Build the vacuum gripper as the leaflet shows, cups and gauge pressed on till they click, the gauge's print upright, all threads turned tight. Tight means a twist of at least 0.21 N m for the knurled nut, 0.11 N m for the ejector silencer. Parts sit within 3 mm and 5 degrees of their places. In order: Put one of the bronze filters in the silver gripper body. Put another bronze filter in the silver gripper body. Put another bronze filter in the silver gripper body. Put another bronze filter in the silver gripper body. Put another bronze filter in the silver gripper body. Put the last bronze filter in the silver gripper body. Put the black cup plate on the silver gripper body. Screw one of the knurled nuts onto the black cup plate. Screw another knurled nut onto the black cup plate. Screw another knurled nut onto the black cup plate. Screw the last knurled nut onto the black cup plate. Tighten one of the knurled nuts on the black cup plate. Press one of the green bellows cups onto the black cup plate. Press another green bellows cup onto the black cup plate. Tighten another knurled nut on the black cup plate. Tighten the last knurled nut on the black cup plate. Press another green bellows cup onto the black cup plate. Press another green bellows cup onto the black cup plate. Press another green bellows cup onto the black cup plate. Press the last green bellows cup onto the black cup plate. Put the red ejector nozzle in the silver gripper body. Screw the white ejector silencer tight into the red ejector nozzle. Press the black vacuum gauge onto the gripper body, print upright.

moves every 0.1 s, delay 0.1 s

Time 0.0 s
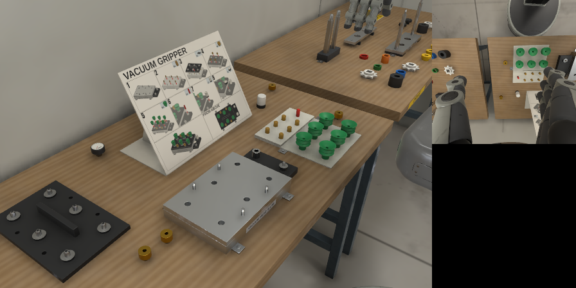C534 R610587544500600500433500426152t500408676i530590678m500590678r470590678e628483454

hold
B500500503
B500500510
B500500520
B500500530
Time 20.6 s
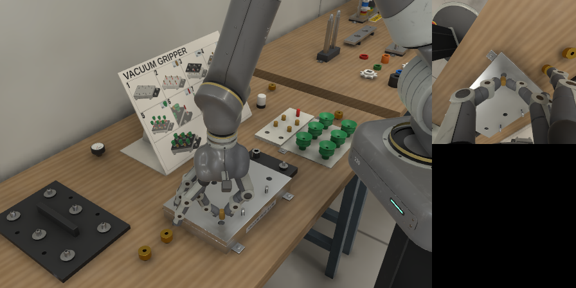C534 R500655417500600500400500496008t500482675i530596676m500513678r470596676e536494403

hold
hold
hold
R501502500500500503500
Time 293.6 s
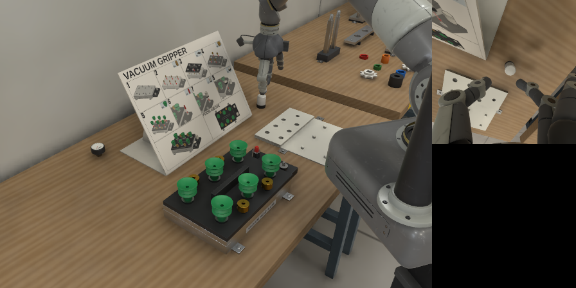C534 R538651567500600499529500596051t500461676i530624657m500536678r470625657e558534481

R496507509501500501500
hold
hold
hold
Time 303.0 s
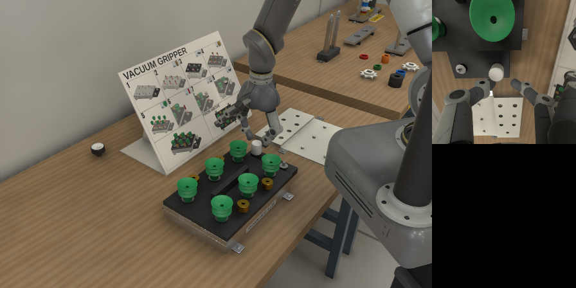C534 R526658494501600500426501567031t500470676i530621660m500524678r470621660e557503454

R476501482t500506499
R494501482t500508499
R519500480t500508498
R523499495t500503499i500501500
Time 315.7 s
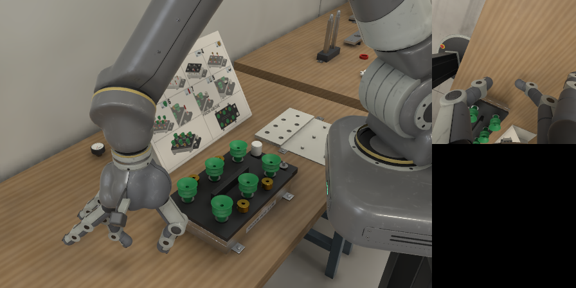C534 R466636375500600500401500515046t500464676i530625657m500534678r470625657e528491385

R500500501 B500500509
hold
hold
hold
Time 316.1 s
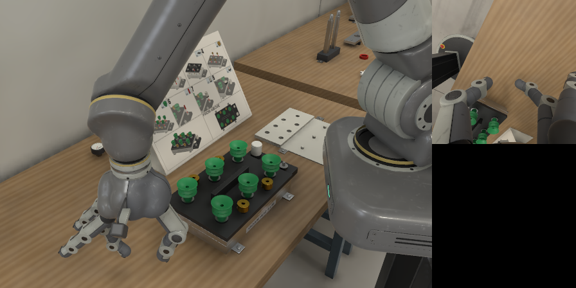C534 R466636371500600500401500512046t500464676i530625657m500534678r470625657e528491383

R499500501500501500500t500499500m500501500
R495500507500509500500t500493500m500507500
R489501515500518500500
R481502524500527500500
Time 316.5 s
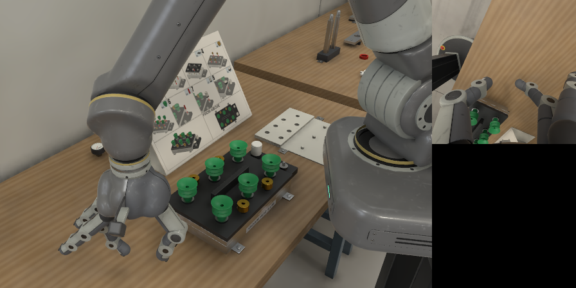C534 R465636373500600500402500518049t500463676i530625657m500535678r470625657e527491383

R477502530500534500500
R474502535500540500500t500499500
R472502537500542500500
R472503538500543501500
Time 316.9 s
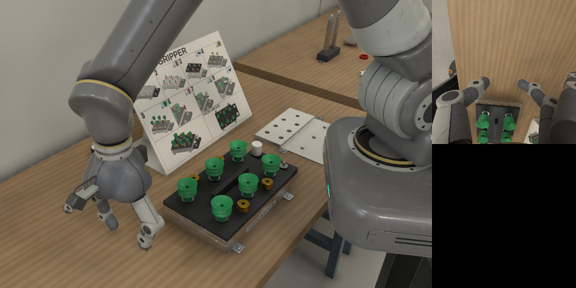C534 R456637386500600500423500564059t500458676i530625657m500540678r470625657e522494383

R472503538501543501500
R473503538501543500500
R473503538500543500500
R473503538500543501500
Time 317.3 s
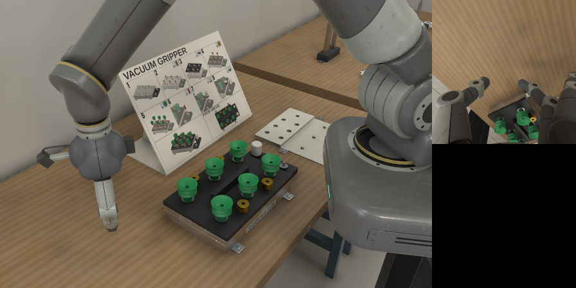C534 R443638402501600500479500598059t500458676i530625657m500540678r470625657e512502383

R473503538501543501500
R473503538501543501500
R473504539500543501500
R474504540500543501500
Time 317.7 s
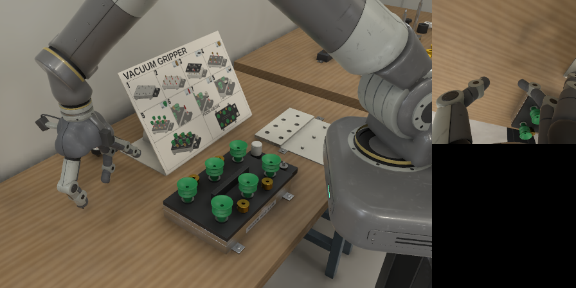C534 R431640419500600500545500589059t500458676i530625657m500540678r470625657e502512384

R475504540500543500500
R476505539501543500500
R476506540501543501500
R477505540500542501500
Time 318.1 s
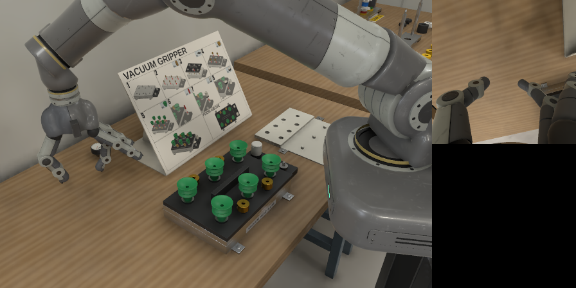C534 R420641437501600500591499541059t500458676i530625657m500540678r470625657e491526388

R479505542500543501500
R480506543501543501500
R482507543501542501500
R485508544500540501500
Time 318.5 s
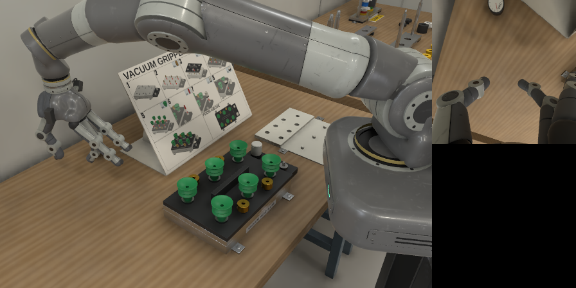C534 R410644456501600500597499475059t500458676i530625657m500540678r470625657e483543397

R488508546500535501500
R494510551500520501500
R500512554500506501500
R508514550
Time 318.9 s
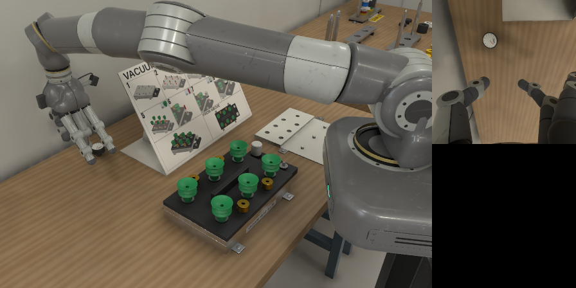C534 R405648476501600500574499432059t500458676i530625657m500540678r470625657e480559416

R513515540
R513514527
R510512517501500501500
R506508508
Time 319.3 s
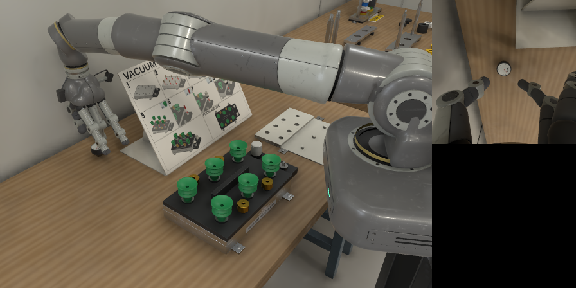C534 R410654494501600499573499432059t500458676i530625657m500540678r470625657e483566431

hold
hold
hold
hold
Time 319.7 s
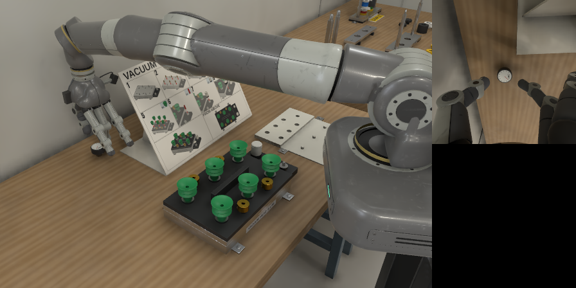C534 R411656496500600500573500432059t500458676i530625657m500540678r470625657e483566431

R501509499t500505500m500495500
R502518499
R501521499
R500517500t500505500m500495500
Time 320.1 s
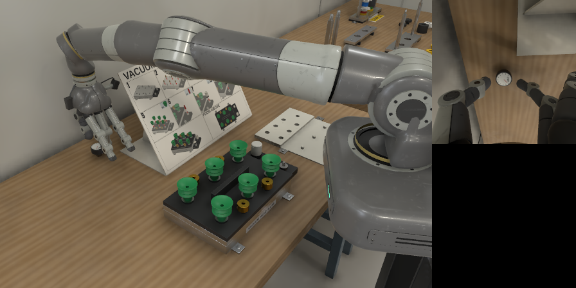C534 R412662495500600500573500432052t500461676i530625657m500537678r470625657e483568431

R501514500t500505500m500495500
R501512499t500505500m500495500
R500506500t500505500m500495500
Rt500505500m500495500
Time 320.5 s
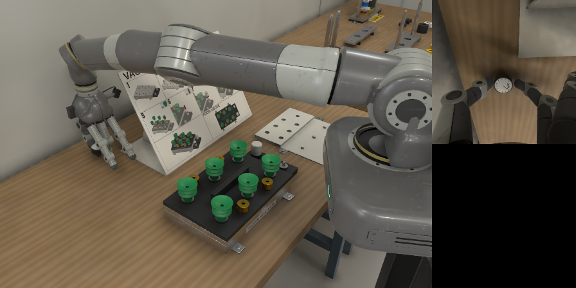C534 R412668495500600500573500432042t500466676i530625657m500531678r470625657e483572432

R500500500t500505500m500495500
Rt500501500m500495500
Rt500508498i500499501m500488497r500497502
Rt500516495i500495504m500475491r500493506
Rt500524491i500491507m500465485r500493506
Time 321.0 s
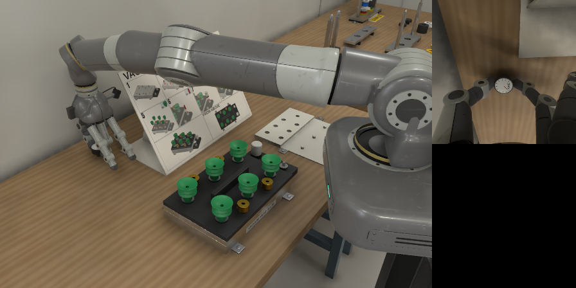C534 R412668495500600500573500432036t500469676i530624657m500528678r470624658e483572432

Ri500492507r500492506
R499494497t500525491i500492506m500465485r500492506
R496484492i500492506r500492506
R490476480i500492505r500492505
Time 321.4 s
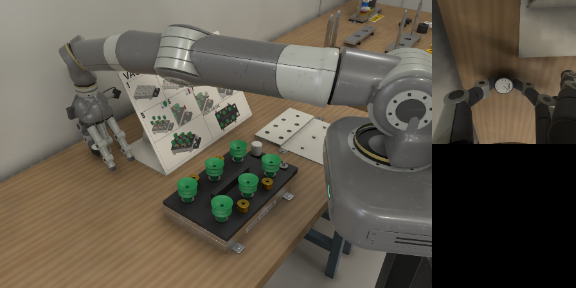C534 R412667495500600500573500432033t500470675i530615665m500526678r470615665e483572431

R486473465i500492505r500492505
R487474453i500492505r500492505
R495475446i500492505r500492505e494471448
R506477446r500492504
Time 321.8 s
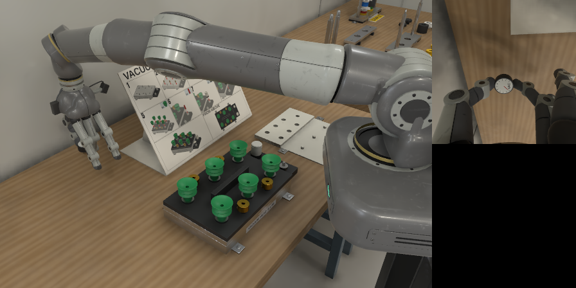C534 R406656481500600500573500432032t500471675i530606671m500527678r470605671e480562419

R517479449
R527480453
R536481458r500497501
R543483462500500499500
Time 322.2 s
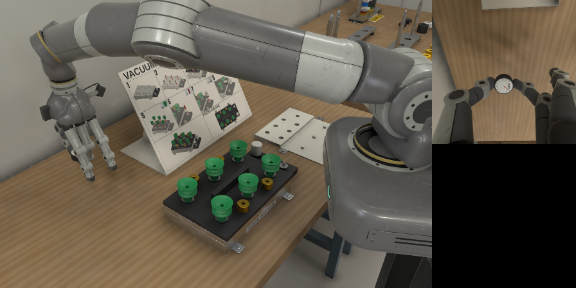C534 R413647458499600500573501432032t500471675i530600675m500527678r470597675e482545394

R550485467
R555486473
R558487478
R560489484
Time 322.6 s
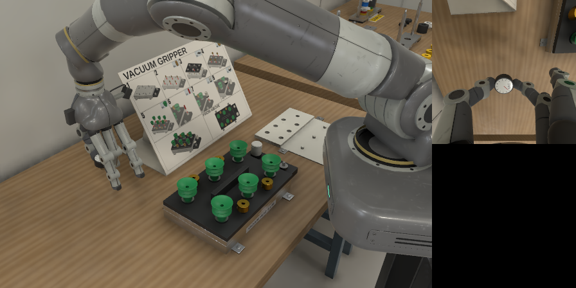C534 R434640443499600501573501432032t500471675i530600675m500527678r470595676e493527376

R561490489
R562491495
R563493501
R563494506
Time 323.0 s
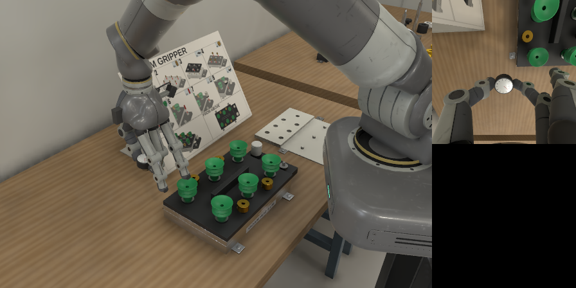C534 R461635437499600500573501432032t500471675i530600675m500527678r470595676e507511368

R562495511
R561495516500501499500
R559496521
R558497526
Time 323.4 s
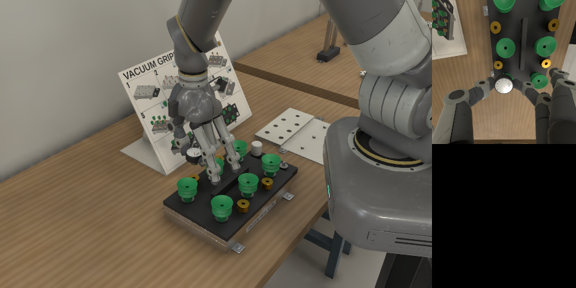C534 R489633441499600500573501431032t500471675i530600675m500527678r470595676e519499372

R557498529
R556499532
R555500535
R553501537
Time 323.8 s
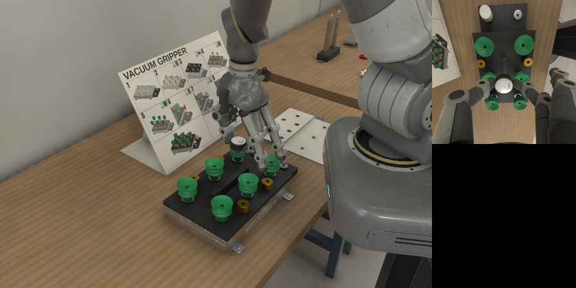C534 R514632452499600500573501431032t500471675i530600675m500527678r470595676e525492385

R552504539e484507536
R549509538e465521534
R539518533e459531538
R529527525e462534541
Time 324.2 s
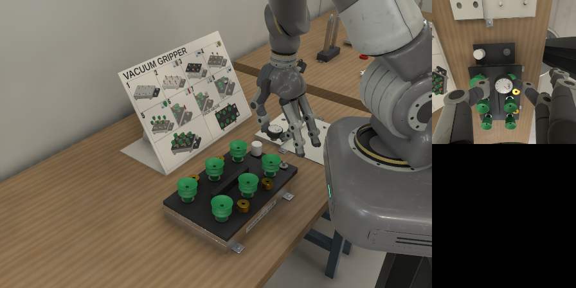C534 R537634468499600500573501431032t500471675i530600675m500527678r470595676e520494402

R518535515e472531541
R508538507
R503532501
R501522499
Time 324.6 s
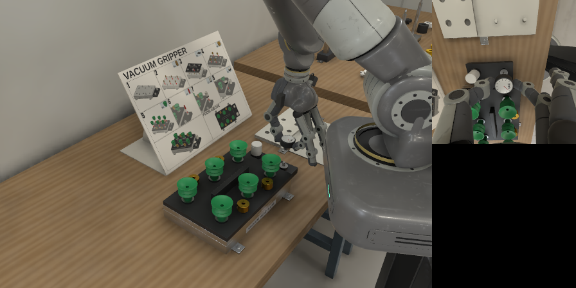C534 R545649475500600500573500431032t500471675i530600675m500527678r470595676e507508420

R500510499
hold
hold
hold
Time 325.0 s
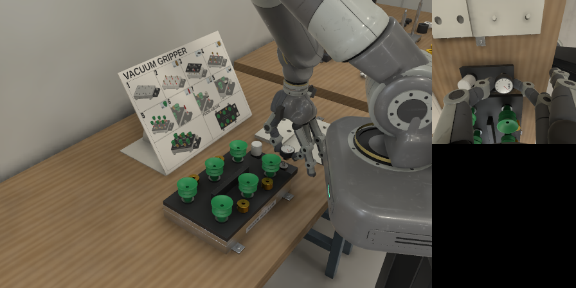C534 R545655475500600500573500431032t500471675i530600675m500527678r470595676e505511424

Rt500530488i500501499m500455477
R499501499500501500500t500538482m500445466
R498501498t500539481i500500499m500444465
R497501498i500498501
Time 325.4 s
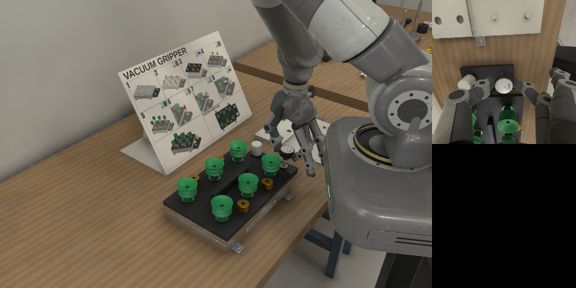C534 R545655475500600500572500431032t500471675i530600674m500526677r470595676e505512424

R497501498500500499500i500496502m500444464
R497502498499501499500
R498502499
R499503500
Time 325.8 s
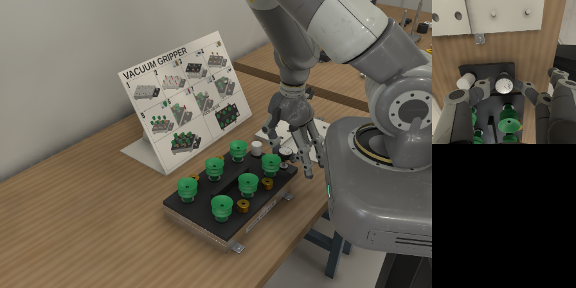C534 R544656474501600500571499430032t500472675i530597676m500527677r470595676e503512423

R500504500
R500505499
R500505500
R500505500
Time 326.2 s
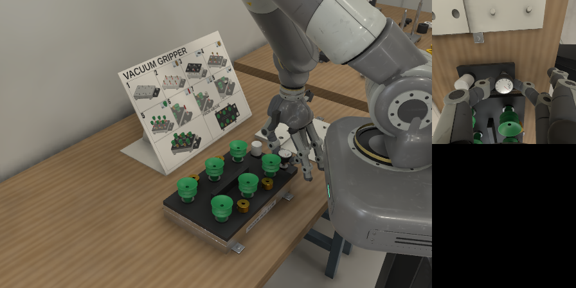C534 R544658474501600499571499430032t500472675i530596676m500527677r470595676e503514424

R500505500
R500505500
R500505500
R500505500
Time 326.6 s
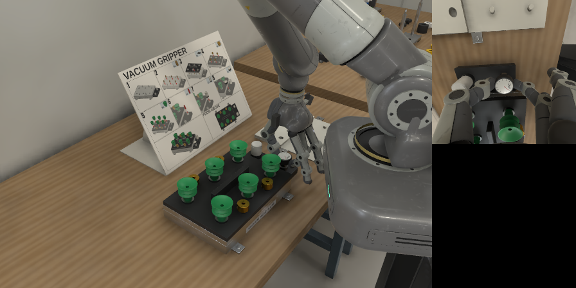C534 R544660474501600499571499430031t500472675i530596676m500527677r470595676e502516425

R500507500
R500509500
R500511500i500499500m500444466
R500513500
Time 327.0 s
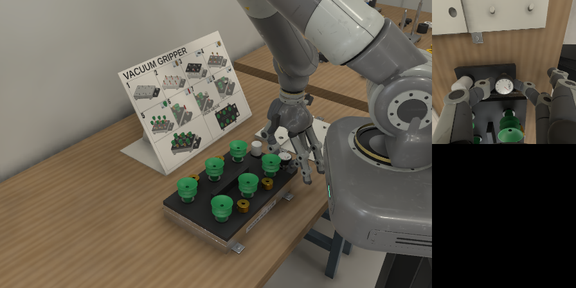C534 R544661474500600500571500430031t500472674i530596676m500527677r470595676e501516426

R500500501
R500500500
hold
hold
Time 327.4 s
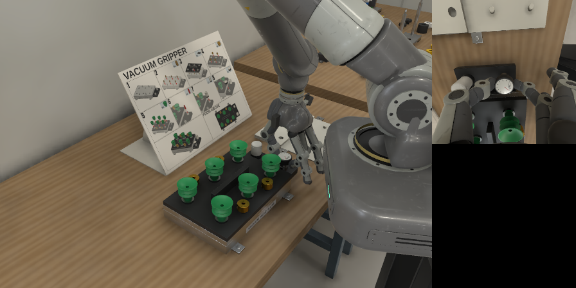C534 R544661474501600499571499430031t500472674i530595676m500527677r470595676e502516426

hold
hold
R500500500
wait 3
Rt500536483i500499500m500446469
R500501500500499500500t500518494m500471489
Rt500499500i500501500m500499500
R500501499500499500500t500498500i500501500m500501500
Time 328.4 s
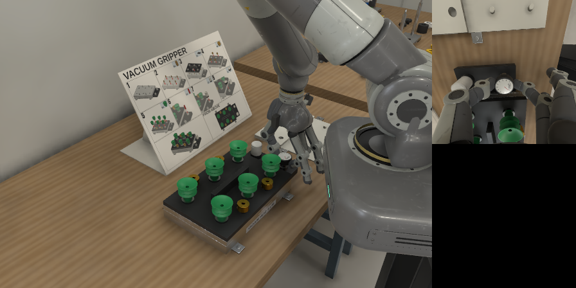C534 R544661474501600499572499430032t500472674i530594676m500527677r470595676e501516426

Rt500498500m500502500
Rt500497500m500503500
R500499500t500493500i500509495m500507500r500510495
R500488500t500491501i500517491m500508501r500519489
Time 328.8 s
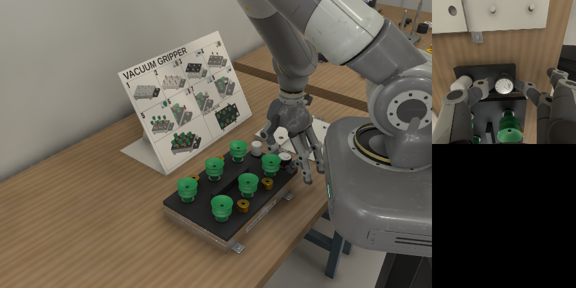C534 R544661474501600499572499431038t500468675i530596676m500530677r470595676e501516426

R500474500501501500500i500517490m500506501r500520488
R500460499t500496501i500516489r500518488
R500452499i500512491r500511492
R500451500i500511491r500508493
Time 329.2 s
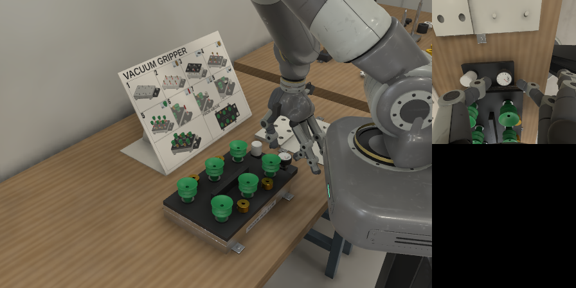C534 R544650474501600500572500430053t500461675i530613666m500537678r470616664e506508418

R500454500r500505496
R500464500500500500500
R500475500i500505496
R500487500i500505496
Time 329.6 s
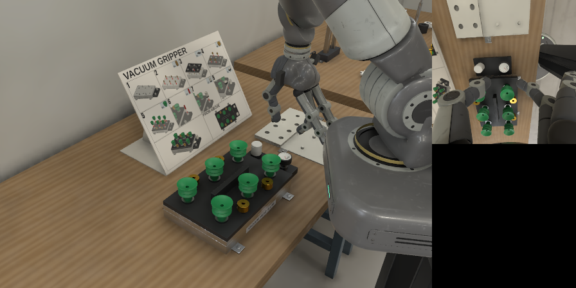C534 R544630473500600501572500430054t500460676i530620661m500537678r470625657e515498403

R500496500
Ri500501499
hold
hold
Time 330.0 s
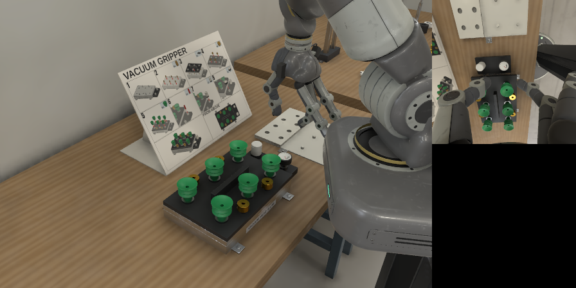C534 R544627473500600501572500430054t500460676i530624658m500537678r470625657e516497400

hold
hold
hold
hold
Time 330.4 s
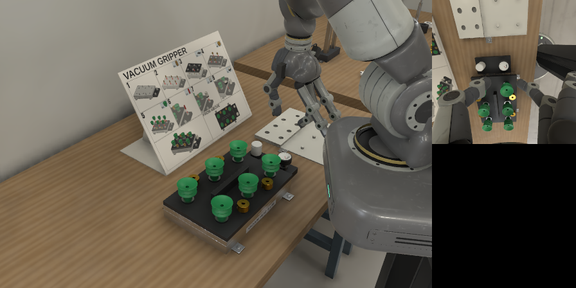C534 R544627473501600500572500430054t500460676i530623658m500537678r470625657e516497400

hold
hold
hold
hold
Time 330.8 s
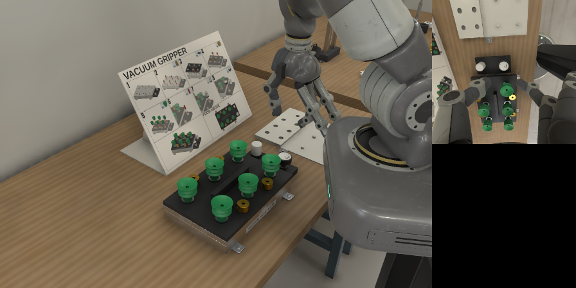C534 R544627473501600500572500430054t500460676i530623658m500537678r470625657e516497400

done
